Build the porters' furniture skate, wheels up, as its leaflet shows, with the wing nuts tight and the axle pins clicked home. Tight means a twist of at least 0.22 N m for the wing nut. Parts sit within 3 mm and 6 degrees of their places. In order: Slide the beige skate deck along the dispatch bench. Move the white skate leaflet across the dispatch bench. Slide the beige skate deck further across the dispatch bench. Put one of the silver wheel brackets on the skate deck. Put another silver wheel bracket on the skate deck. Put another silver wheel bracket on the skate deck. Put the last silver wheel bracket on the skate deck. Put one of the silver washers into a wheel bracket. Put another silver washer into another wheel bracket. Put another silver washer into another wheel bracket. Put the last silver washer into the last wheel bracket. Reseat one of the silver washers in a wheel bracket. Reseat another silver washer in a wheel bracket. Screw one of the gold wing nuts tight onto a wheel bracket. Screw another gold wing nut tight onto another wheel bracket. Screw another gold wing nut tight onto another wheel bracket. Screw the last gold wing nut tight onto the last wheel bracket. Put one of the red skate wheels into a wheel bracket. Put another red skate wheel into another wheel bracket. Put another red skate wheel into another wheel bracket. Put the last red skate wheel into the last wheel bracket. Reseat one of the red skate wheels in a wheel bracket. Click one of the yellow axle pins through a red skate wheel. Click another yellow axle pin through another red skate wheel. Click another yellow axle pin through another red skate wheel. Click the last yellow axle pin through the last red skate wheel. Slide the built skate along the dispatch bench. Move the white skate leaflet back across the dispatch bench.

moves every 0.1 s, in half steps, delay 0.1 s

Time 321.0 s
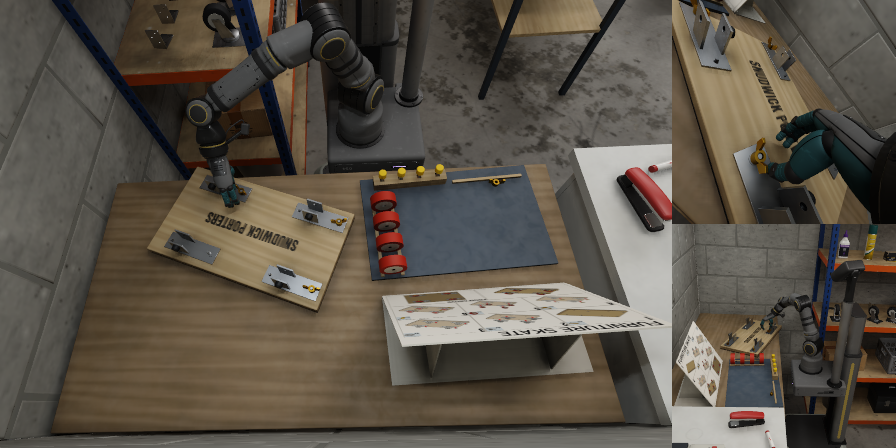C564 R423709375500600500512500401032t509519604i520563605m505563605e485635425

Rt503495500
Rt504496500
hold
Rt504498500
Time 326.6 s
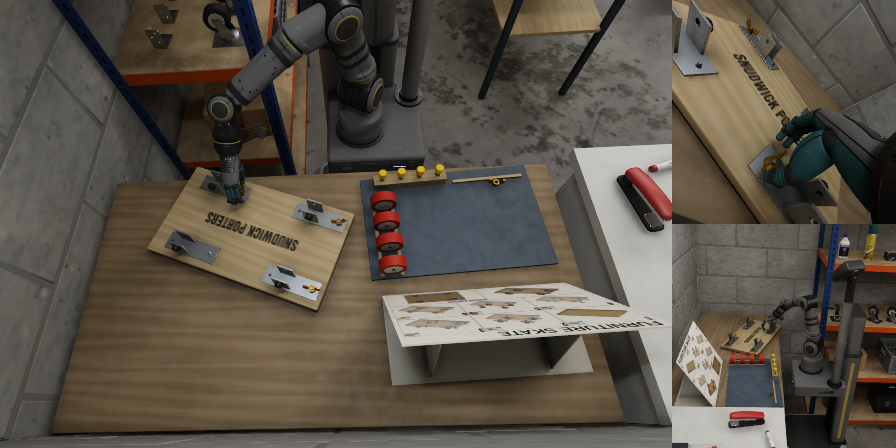C564 R426709376500600500486500401039t509512604i520563605m505563605e492631433

R501498498500502500500t506502501
Rt505503501
hold
R501500498t504504500
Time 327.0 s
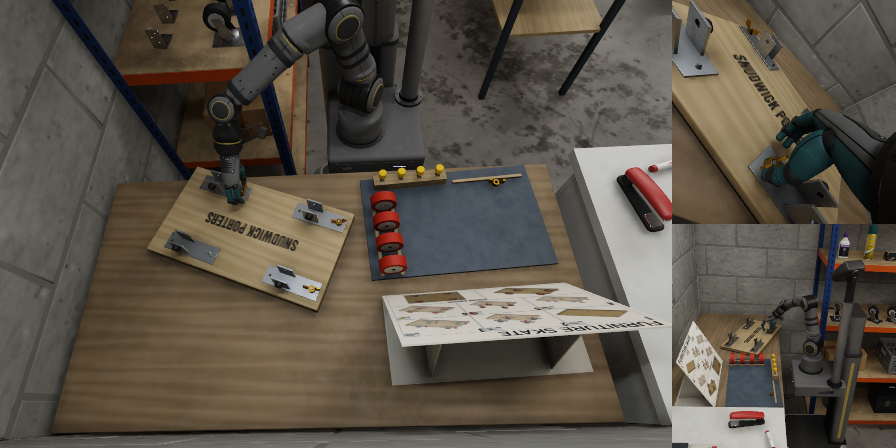C564 R426709376500600500485500401039t512512605i520563605m505563605e492631433

hold
Rt503504499
R501496498t501502499i500497500m500497500
R501484498500496500500t500501499i500496500m500496500
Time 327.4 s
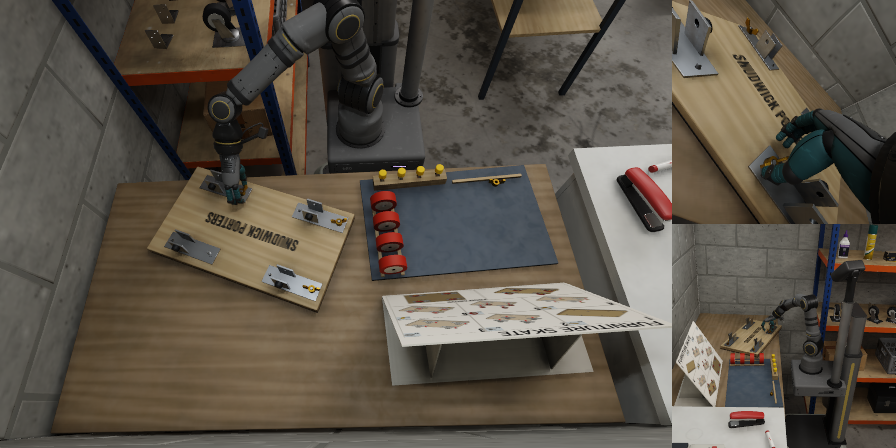C564 R426709376500600500485500401037t513514605i520563605m505563605e492631433

R501474503500486500500t499501500i500496500m500496500
R500476509500460500500t500501500i500496500m500496500
R499486515500442500500i500496500m500496500
R499504515501438498500i500496500m500496500
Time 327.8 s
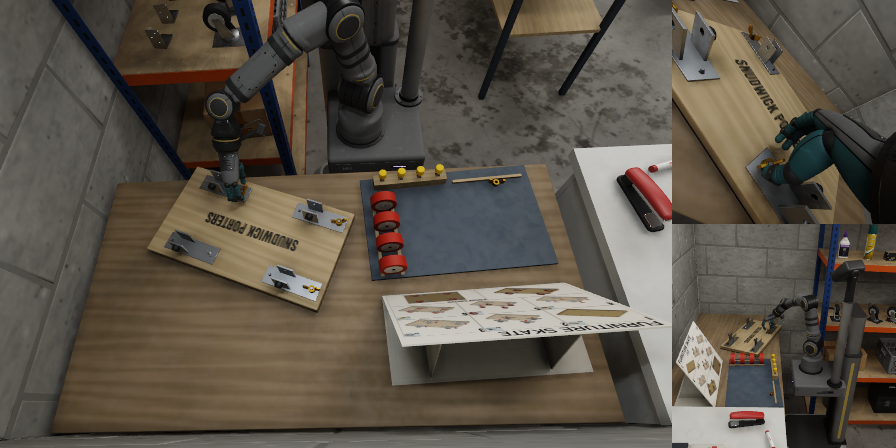C564 R427706376500600499492499400032t513514604i520559605m505558605e492631433

R498514512501450498500t500506500i499498500m500498500e469516459
R499524506t500501500i499500500m501500500
R499526502500492500500t500505500i500499500m500499500
R501520498500526500500t500505500
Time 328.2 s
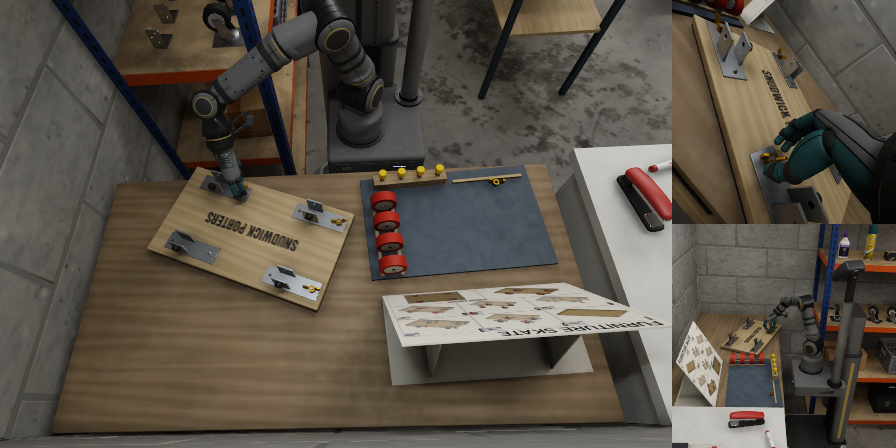C564 R426708378500600500520500402026t513517604i520556605m505555605e487633428

R501512498500556500500
R502504496500584500500t500505500
R500500496500600500500t500508498i499496499m500496499
R499500497502610501500t499500500i500501500m501500500
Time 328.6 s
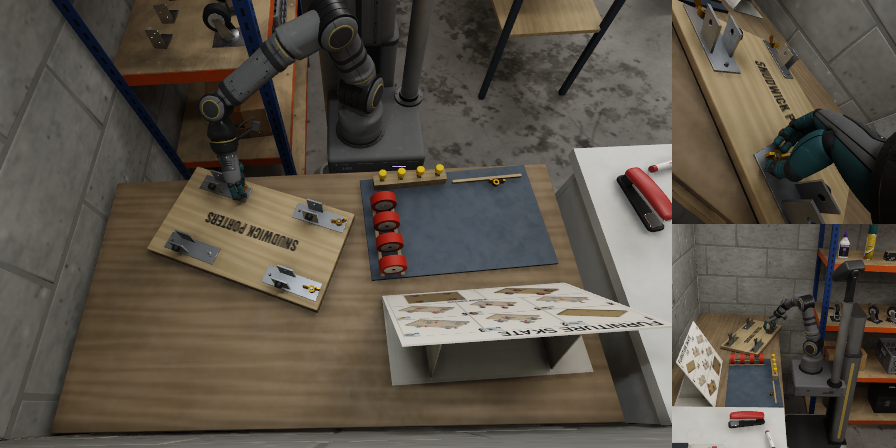C564 R426710378500600500499500400020t513522604i520555605m505554605e490632430

R499500497501610503500t500503500i500499500m500499500
R497498496499604502500t502508498i500498499m500495498
R497498494498594504500t502515496i499494498m499491497
R497496494496588503500t502512496
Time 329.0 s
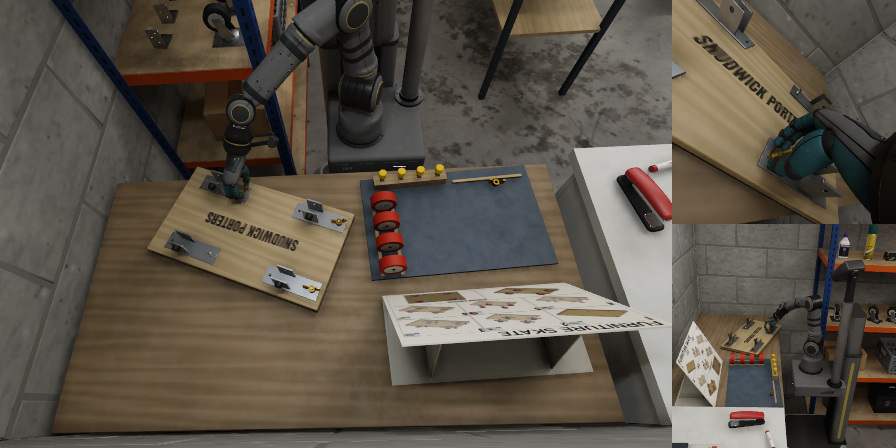C564 R427711378501600502441502419014t513527603i520552604m506556605e497629441

R497496494496584503500t501507498
R495496493496586503500t502503499i500499500m499494498
R494496495498592504500t502502500i500501501
R491496495500602504500t503500500i500502501m499495498
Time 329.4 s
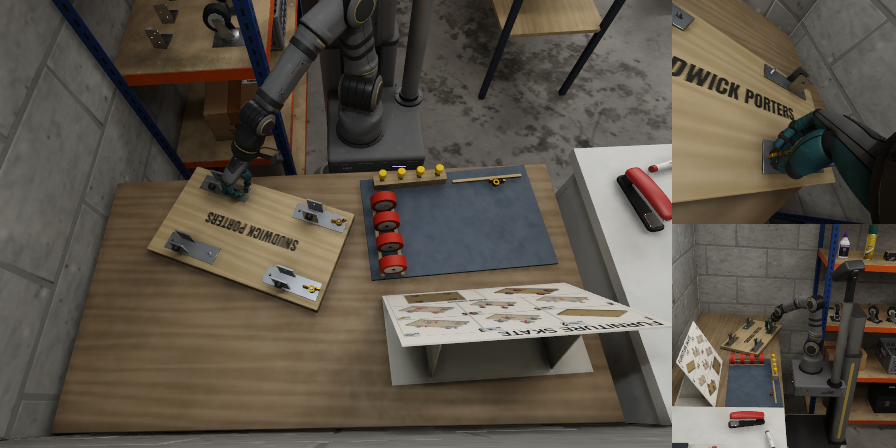C564 R427711378501600501415502447010t511529603i519549603m506555605e498629441

R492496498500606504500t504499500i500503501m500496499
R491496500500604504500
R493498501500596504500t504501500i501502501m499497499
R496498500501588503500
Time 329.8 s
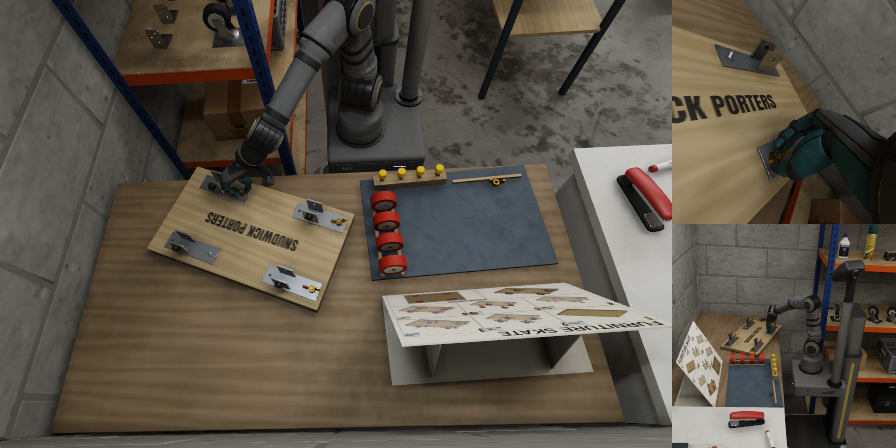C564 R426710377501600500400501495016t508525603i519551604m507555606e497630435

R497498501499578502500
R496498503500570500500
R498498504500562500500t507502501m498498499
R498498504500556500500i500501500
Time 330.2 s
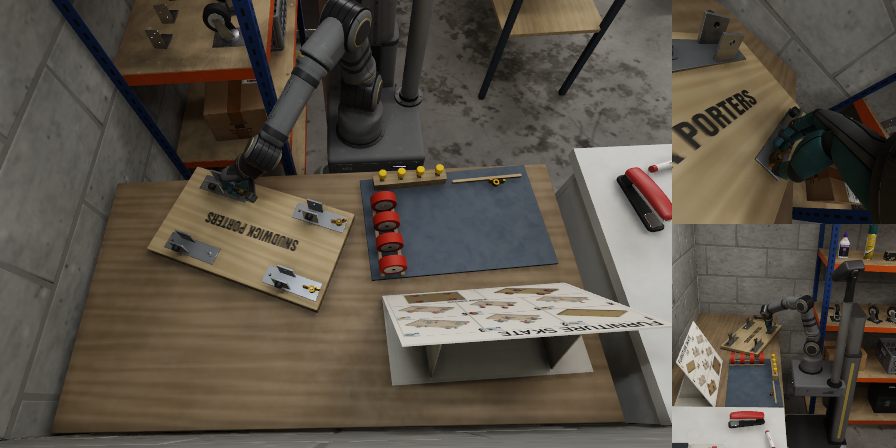C564 R425710377500600500407500537017t505524603i520553605m507555606e495632426

R500498504500548500500
R500498504501542498500
R500498504503532499500
hold
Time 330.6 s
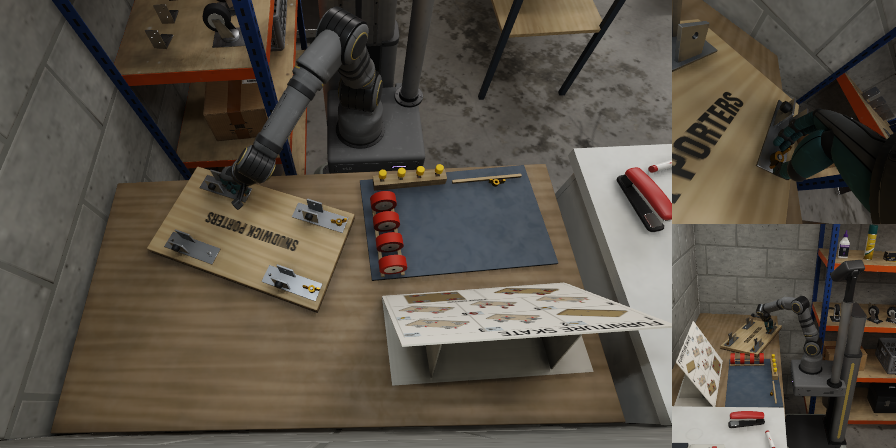C564 R425710377500600499421500561018t502524604i520553605m507556606e493635419

Rt511501501
hold
hold
R502498505501476498500m499498499
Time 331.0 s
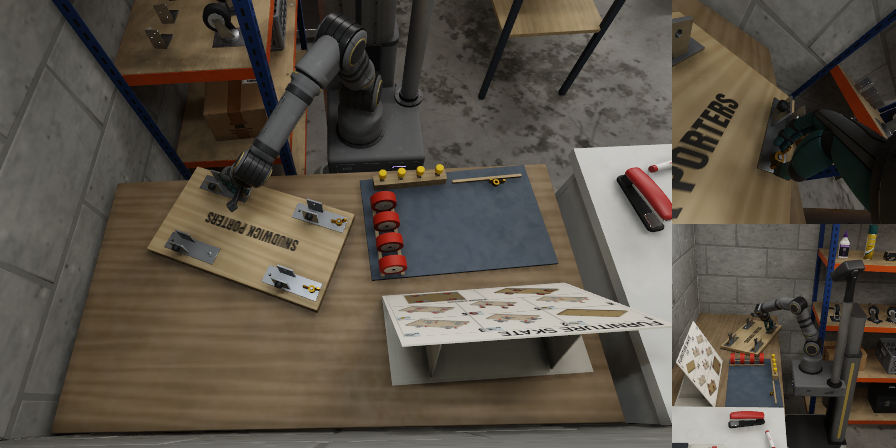C564 R424710377499600500424500565018t502524603i520553605m507556606e493635418

R504496505501450498500t511499501i500503500m499501499
R504484505501440498500t509491502i500510501m499508500
R508466502500444500500t508485501i500517501m500515500
R525434495500458500500t506484500i500515500m500514499
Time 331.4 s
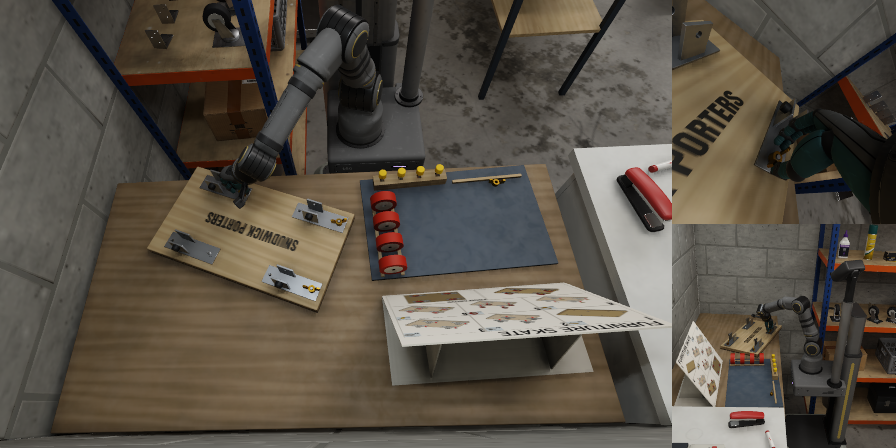C564 R425709377500600500412500547029t508519605i520560606m507561606e495633425

R550412486500466500500t504488499m498510499
R592422476500468500500t501495499i500504499m498504499
R629450468501464498500
R656478464501460498500
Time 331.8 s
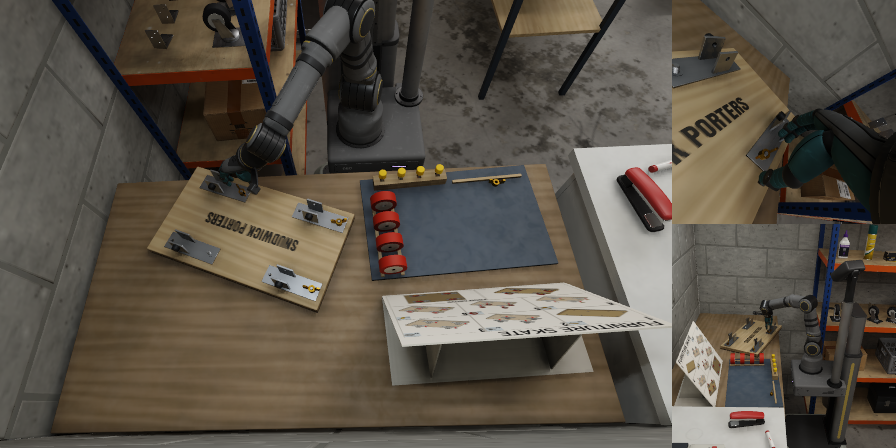C564 R433698375499600500404500529054t513506604i520572605m505573605e499630436

R671492463501458498500
R676498461500458500500
R679500460500458500500
R679500460501456498500
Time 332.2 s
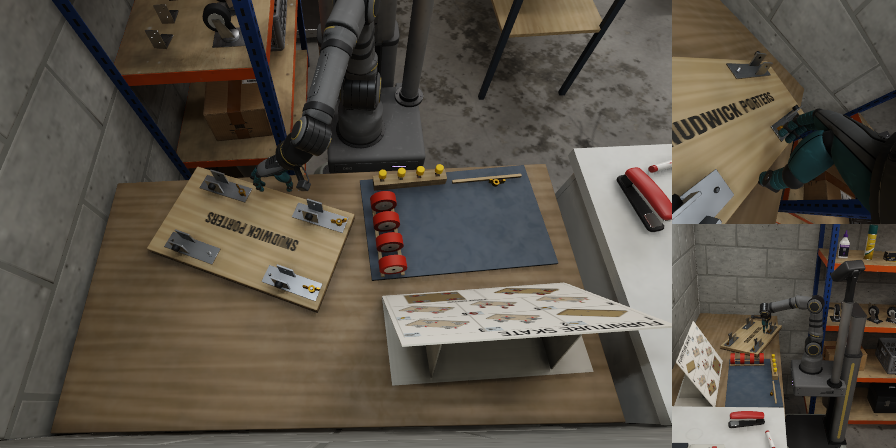C564 R455696370499600500401499511054t513506604i520573605m505573605e502629443

R680500461501456498500
R680500461501456498500
R681502464501456498500
R679502472501456498500
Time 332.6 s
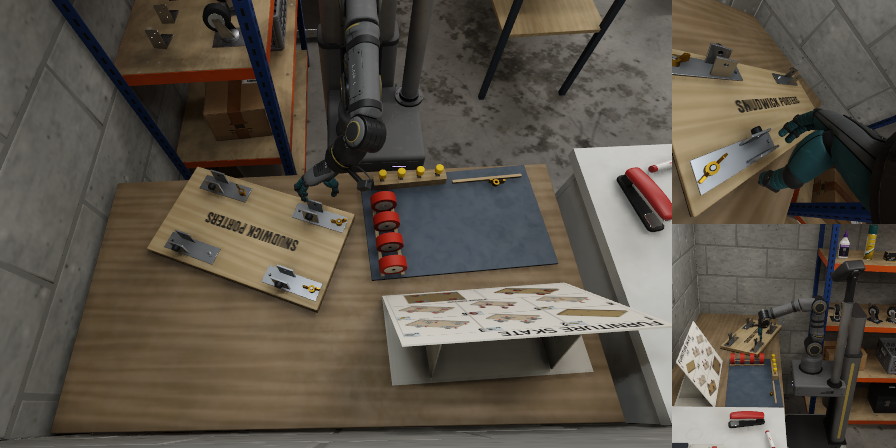C564 R482696364499600500401499488054t513506604i520573605m505573605e504629445

R682502484501456498500
R682500502501456498500
R679500519501454498500
R678500534499454497500
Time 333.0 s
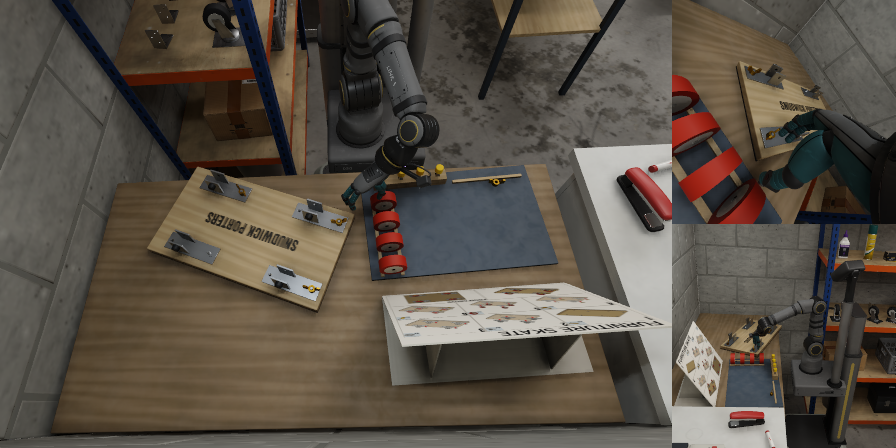C564 R512696361499600500407499463054t513506604i520573605m505573605e506629442

R675500544499456497500
R674500551501456498500
R673500554501456498500
R673500554501456498500
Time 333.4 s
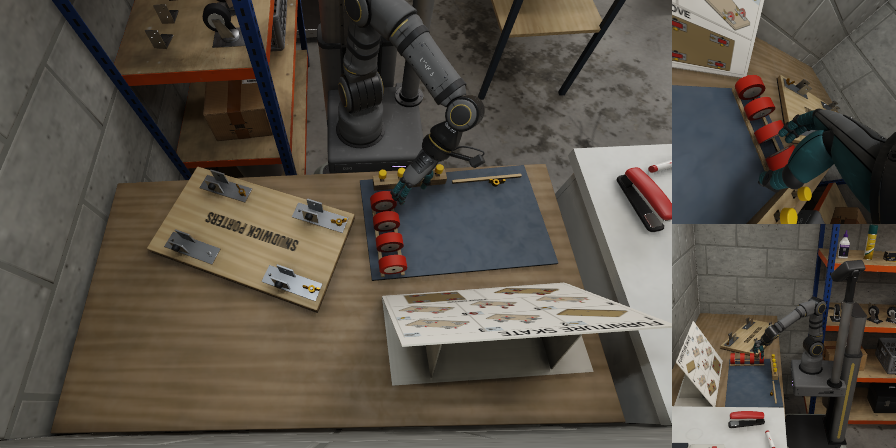C564 R539696367499600500418499443054t513506604i520573605m505573605e509629440

R672500556501456498500
R673500554501456498500
R673502554501456498500
R668514554501458498500
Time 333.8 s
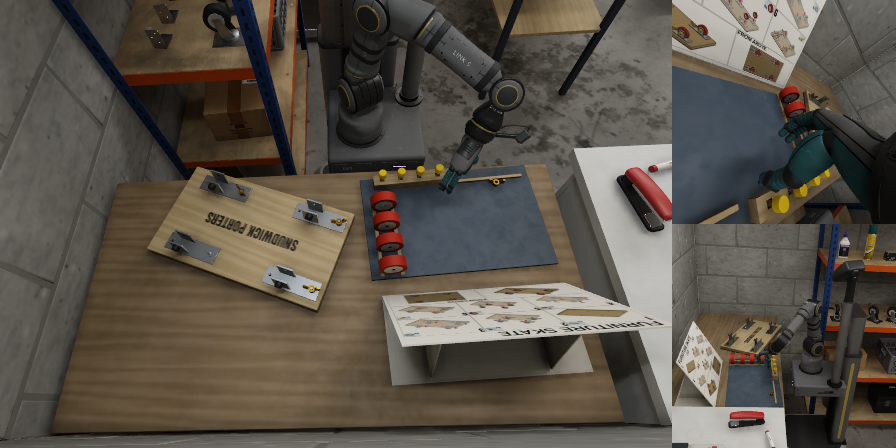C564 R562696374499600500431499427054t513506604i520573605m505573605e514630436

R656530552501460498500
R618560541501468498500
R577580529501476498500
R539570516
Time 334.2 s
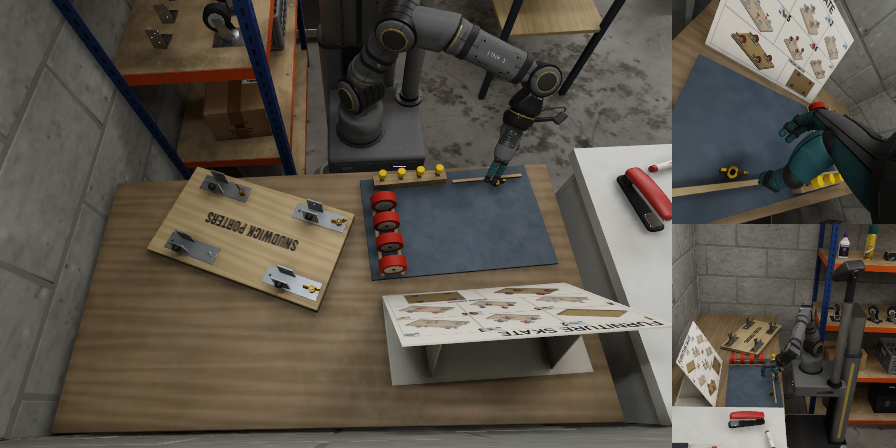C564 R588702382499600500449500414054t513506604i520573605m505573605e526636426

R517544507
hold
hold
R498502499
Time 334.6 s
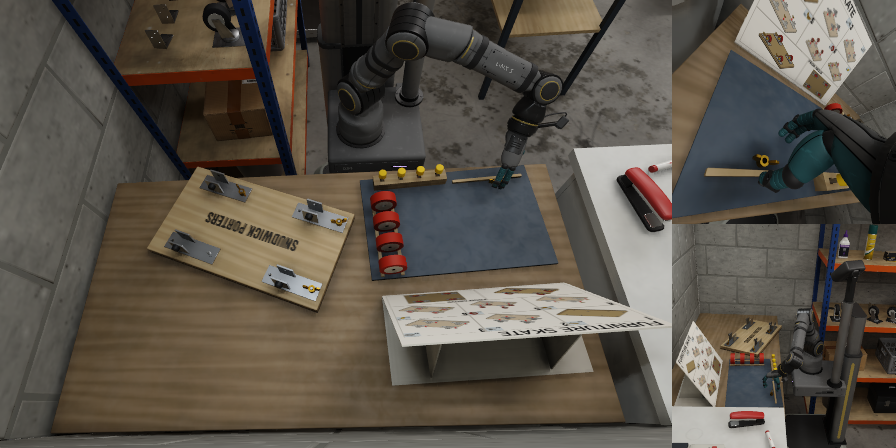C564 R591709384499600500453500412054t513506604i520573605m505573605e529637425

hold
hold
hold
R496498498
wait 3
R496512498498504499500t500504500i500496500m500497500
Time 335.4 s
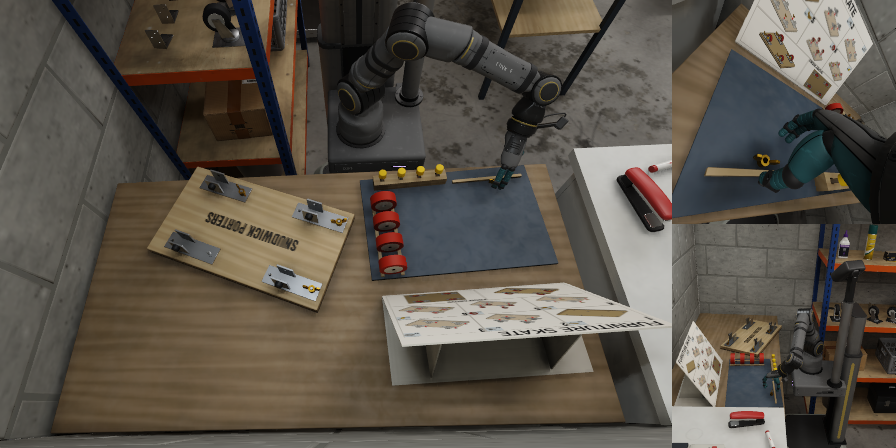C564 R591709384500600500453500412054t513506604i520573605m505573605e528637425

R496526498498508499500t500506500i500494500m500495500
R496534498t500506500
R496534498t500505500i500495500m500495500
R496524498t500504500i500495500m500496500
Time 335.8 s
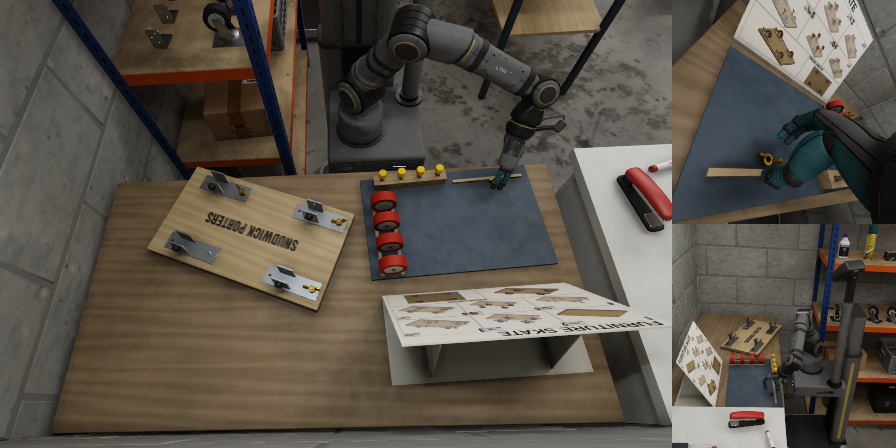C564 R591712384500600500451500413045t513511604i520568605m505569605e529638424

R496514498501502498500t500504500i500495500m500496500
Rt500504500i500495500m500496500
Rt500504500i500495500m500496500
R498500499500500500500t500503500i500495500m500496500
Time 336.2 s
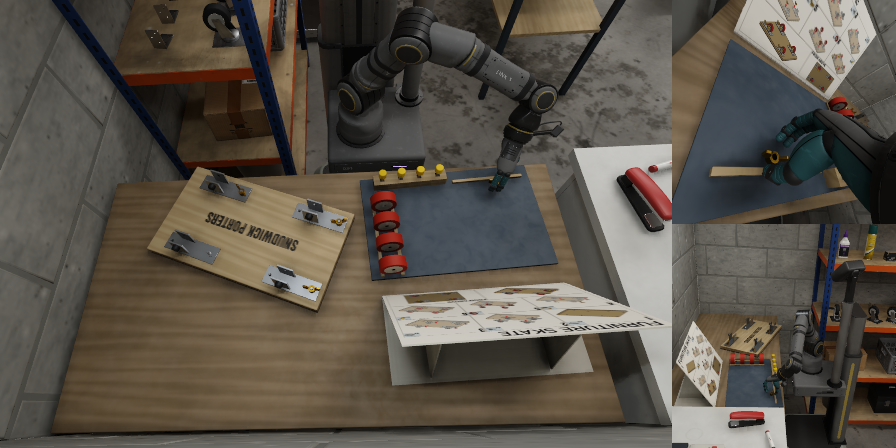C564 R591715384500600500450500414035t513515604i520562605m505564605e530638423

Rt500503500i500495500m500496500
Rt500503500i500495500m500496500
Rt500504500i500495500m500496500
Ri500495500m500496500
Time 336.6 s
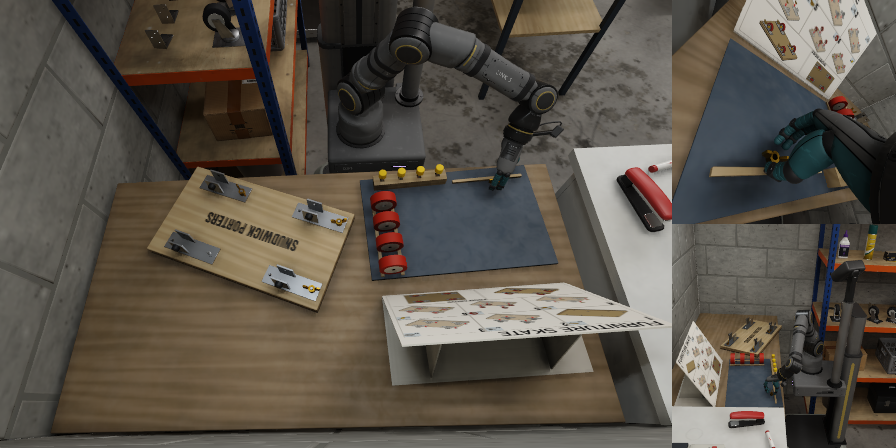C564 R591715384500600500450500414026t513519604i520555605m505559605e530638423

Rt500504500i500495500m500496500
Rt500504500i500495500m500496500
Rt500504500i500495500m500496500
Rt500504500i500495500m500496500
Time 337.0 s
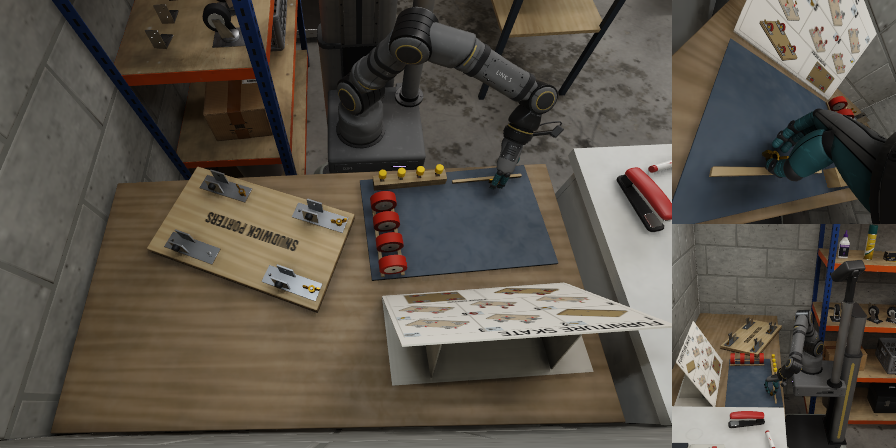C564 R591715384500600500450500414015t513524604i520549605m505553605e530638423

Rt499504500i500495500m500496500
Rt499504500i500495500m500496500
Rt500504500m500496500
Rt500504500m500496500
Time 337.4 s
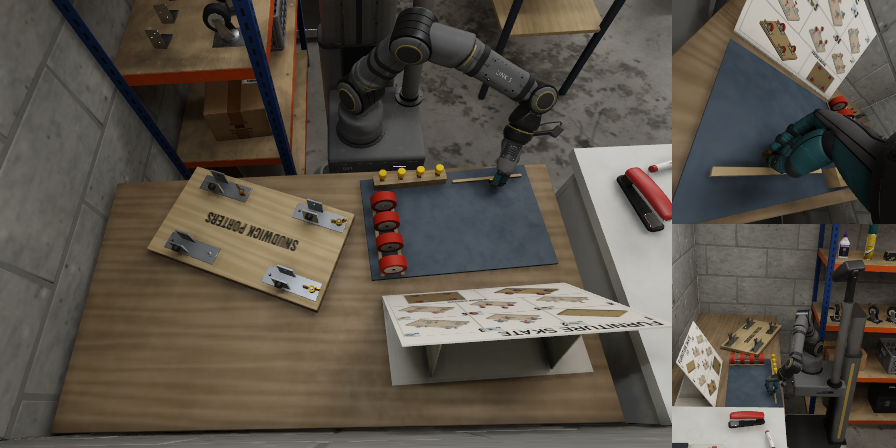C564 R591715384500600500450500414005t513529604i521543606m505548605e530638423

Rt500504500m500495500
R497498494500496500500t500504500m500495500
R494498481500486500500t500502499i499497499m500499499
R489498465500472500500t501506497i499495498m500498497
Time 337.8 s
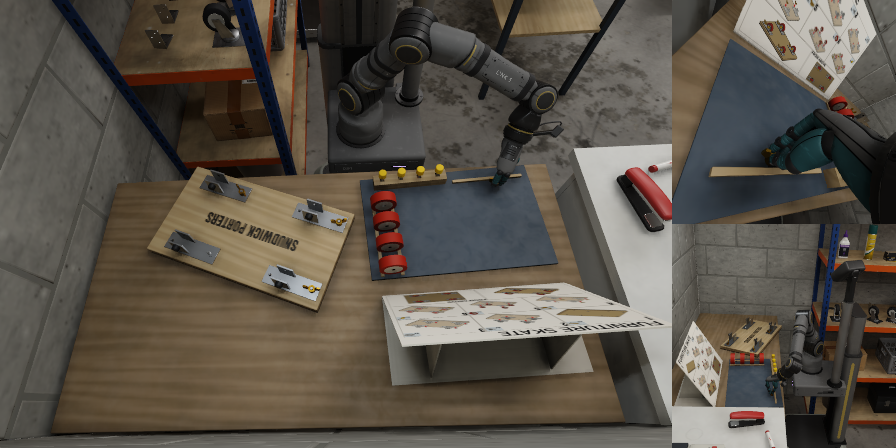C564 R591715383500600500450500413000t513531605i520542605m505545606e530638423

R485500451500460500500t501509497i498494498m500497497
R486500450500458500500t501509498i499497499m500496499
R488498462500468500500t501509498
Rt501508497m499497499
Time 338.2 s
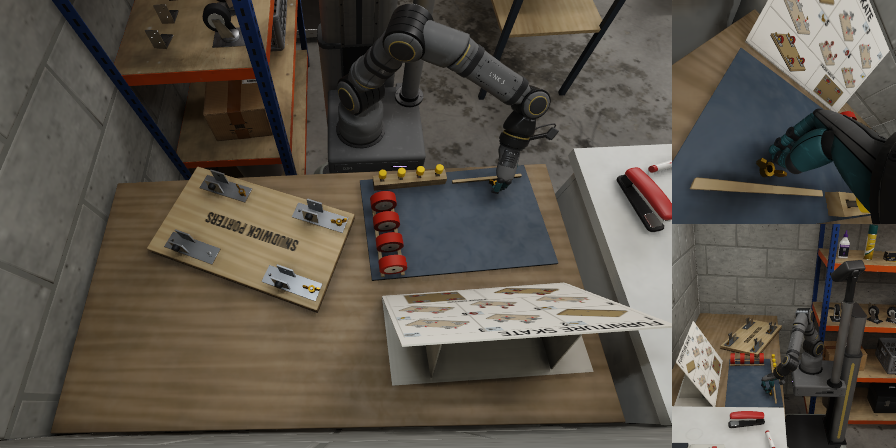C564 R589715378500600500465500406000t512535603i520540605m505543604e527637424

Rt501508497i498496498
R497500496m500497498
Rm500497499
Rt501503499i499498499m500499500
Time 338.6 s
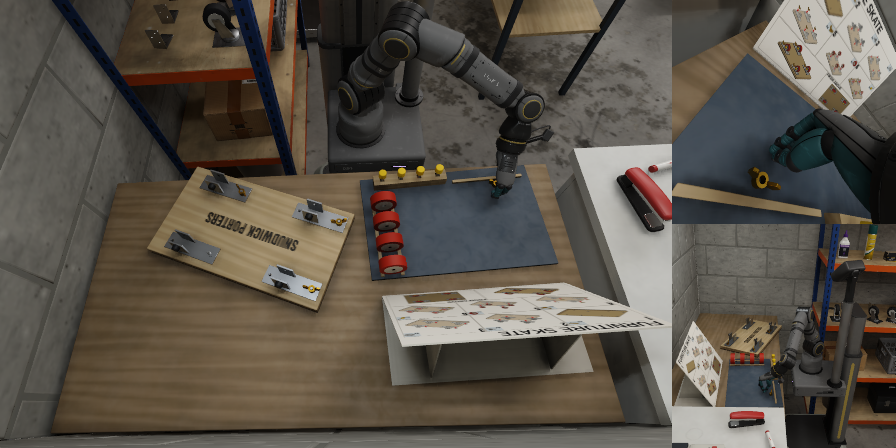C564 R589715375500600500472500404000t512536603i520540605m505542604e525636424

Rt501501500i500499500m500500501
R498498499
R499472502500482500500t501497501i500503501m500504501
R500436504500456500500t500485501i502517502m501516501
R501406512500428500500t500474501i501527501m500522501
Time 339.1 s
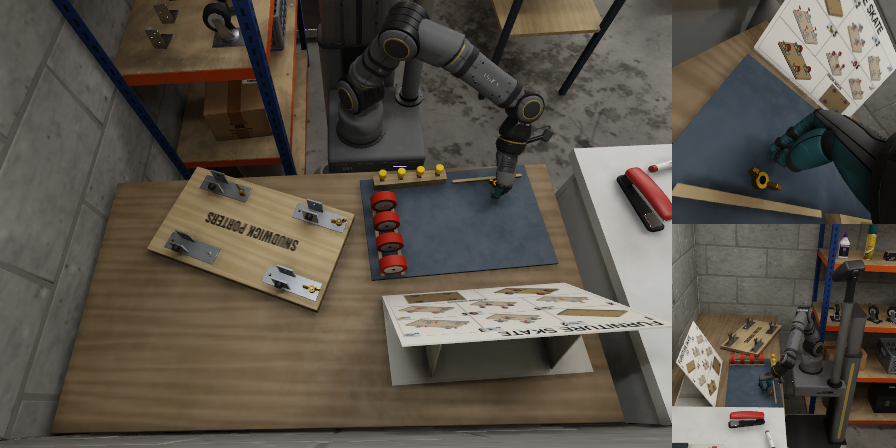C564 R589715375500600500474500404000t512534604i520542605m505544605e525636424

R500392513500408500500t500475500i501525500m500523500
R501408516500398500500i499517497m500516499
R501438516500392500500i499509498m500509499
R502470517500390500500
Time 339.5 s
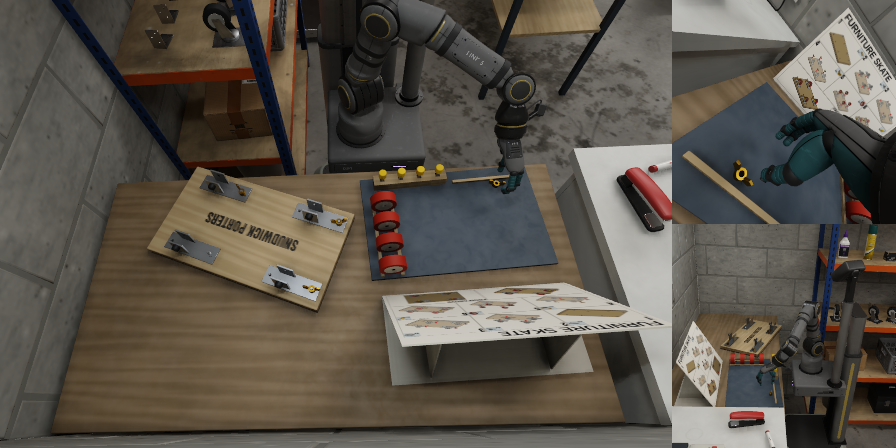C564 R589701377500600501514501401047t513509605i521568607m506569606e515630435

R501492516498390499500
R502510514499390497500
R502528513499392497500
R503550511499402497500
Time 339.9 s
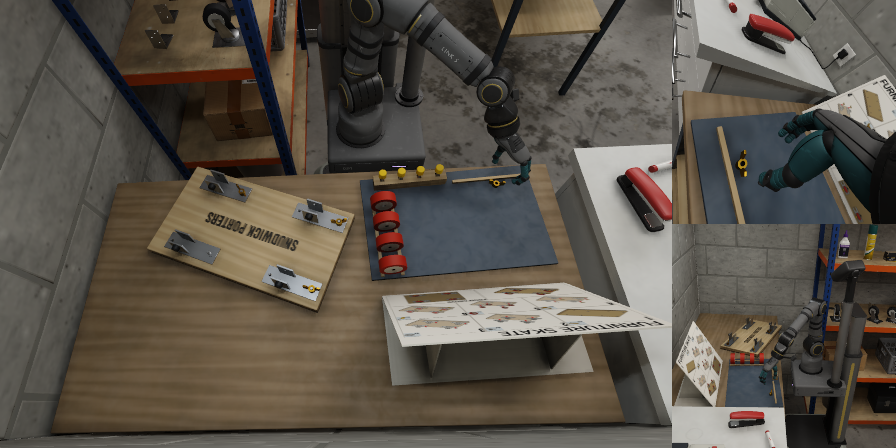C564 R589698381499600501571501429054t513506605i520572606m506573605e509629442

R503570508499418497500
R502564505499442497500
R499544502
hold
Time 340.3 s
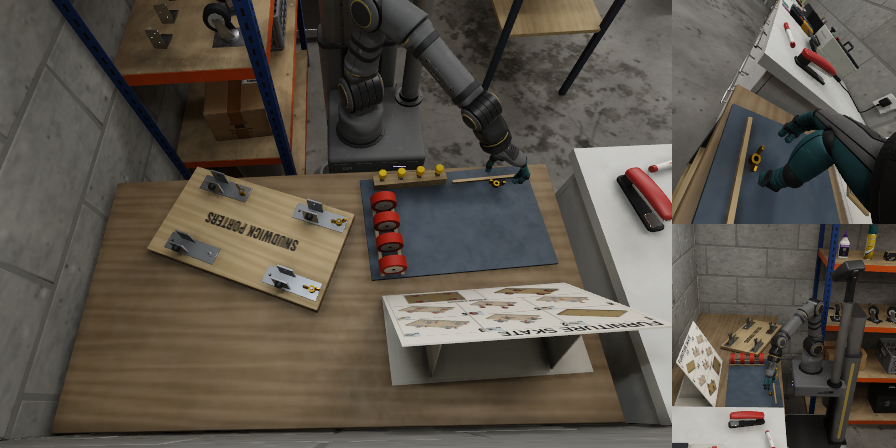C564 R590706382500600500592501461054t513506605i520572606m506573605e511630438

hold
hold
hold
R500514500t500501500m500499500
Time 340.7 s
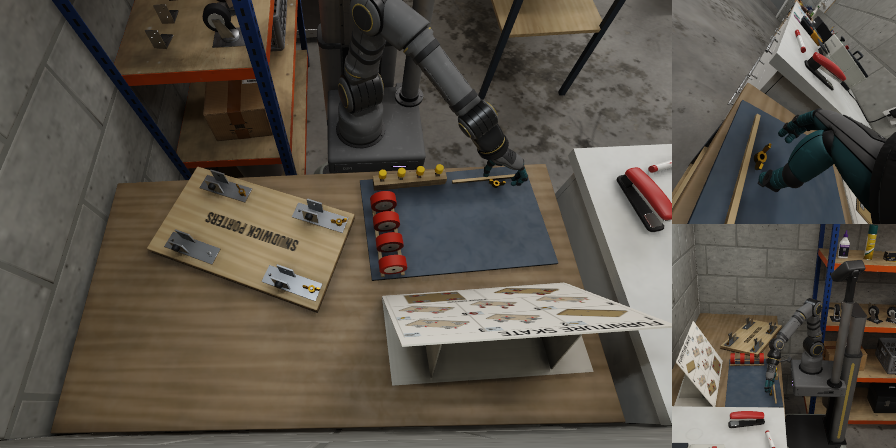C564 R590709382500600500595500467054t513506605i520572606m506573605e511630436

R500526500t500505500i500496500m500495500
R500536500t500505500
R498534499t500505500i500496500m500495500
R497526501t500504500i500496500m500495500
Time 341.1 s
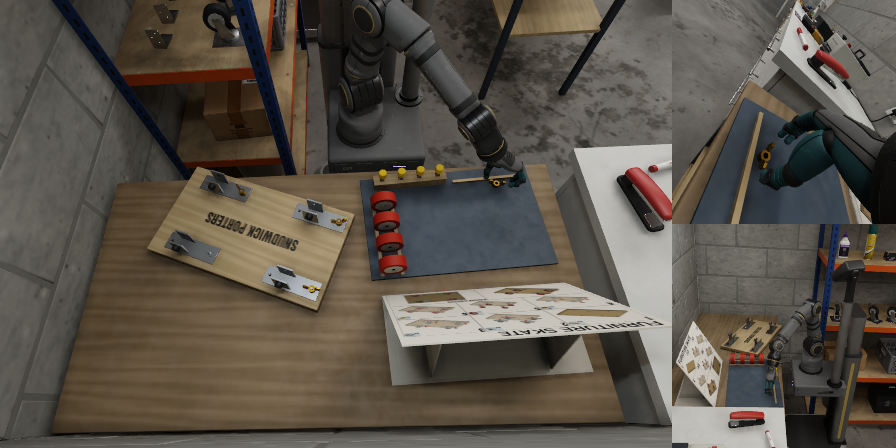C564 R590713382500600500595500468046t513510605i520569606m505568605e512630434

Rt500504500i500495500m500495500
Rt500504500i500495500m500495500
Rt500504500i500494500m500495500
Rt500504500i500494500m500495500
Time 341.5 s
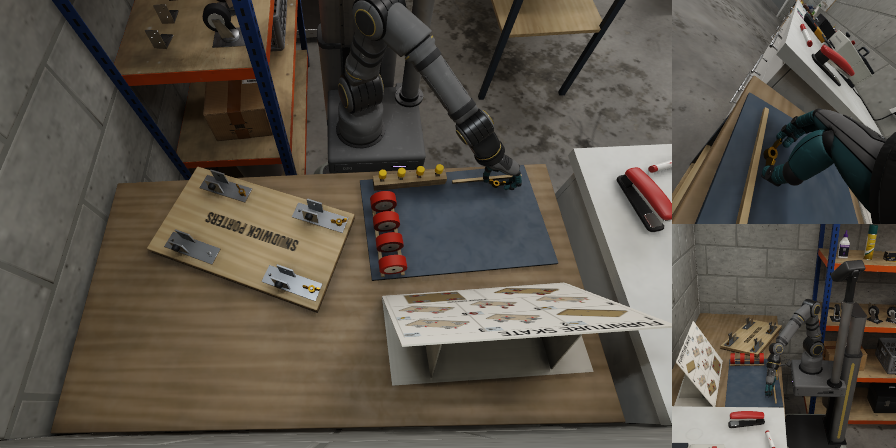C564 R590715383500600500595500468038t513514605i520564606m505563605e513630433

Rt500499500i500499500m500495500
Rm500495500
Rm500495500
Rm500495500
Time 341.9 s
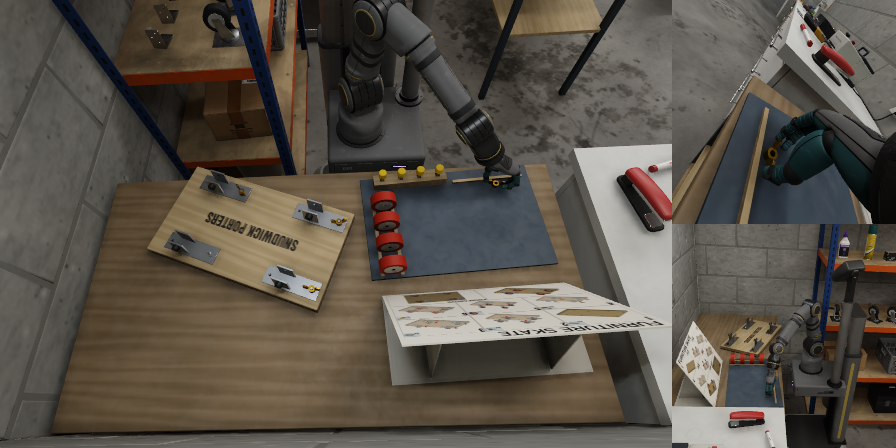C564 R590715383500600500595500467034t512513605i520563606m505556605e513630433

Rm500495500
Rm500495500
Rm500495500
Rm500495500
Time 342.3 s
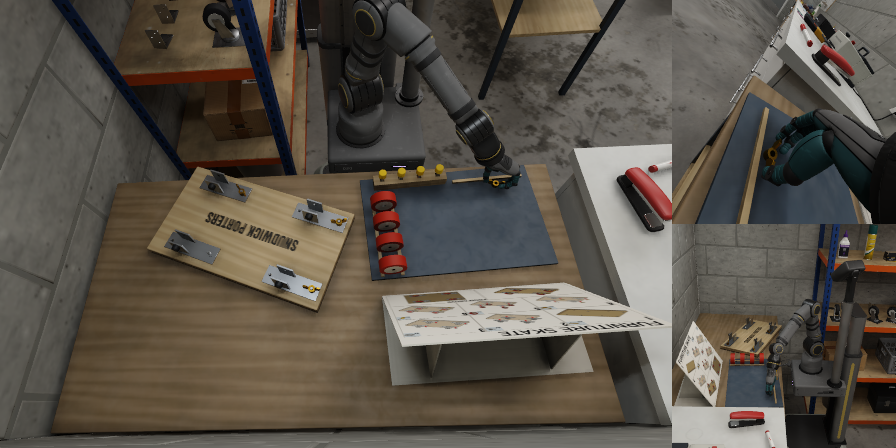C564 R590715383500600500595500467032t512513605i520563606m505551605e513630433

Rm500495500
Rm500494500
Rt500504499i500497499m500499499
R497496496t501509499i499495499m500499498
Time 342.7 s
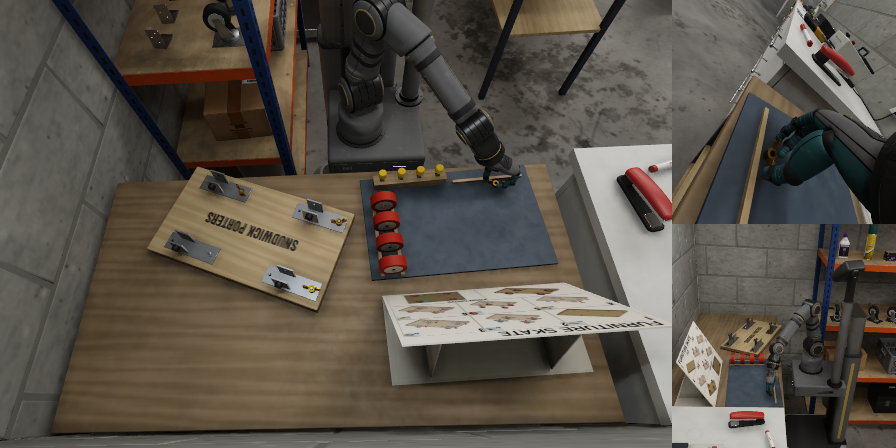C564 R590715383500600500595500467028t512513605i520563606m505545606e513630433

R487480491t501512499i499494499m500498498
R471464478t501510499i499494499
R441470458500498500500t501510499i499492499m499497499
R417488443i499490498
